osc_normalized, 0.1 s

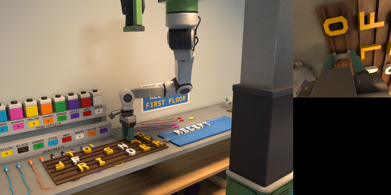R 595 145 883, 0 0 -100, -100 -3 0, 49. Base. Camera -553 778 1406, 81 -54 -23, -56 -83 -2

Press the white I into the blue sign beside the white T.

[0.000, 0.000, 0.012, -0.010, -0.009, 0.000, 0.18, 0.000, 0.000, 0.000]
